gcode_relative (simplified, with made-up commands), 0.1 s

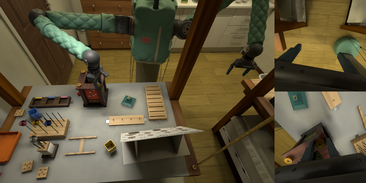R 556 -324 238, 0 0 -100, 98 -20 0, 36. L 289 659 205, 0 0 -100, 0 -100 0, 110. Base. Camera 1149 -37 937, -63 -3 -78, -10 99 3

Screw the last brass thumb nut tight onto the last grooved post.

T1 G91 G1 X0.0 Y0.0 Z0.0 A0.0 B0.1 C11.2 S36.2
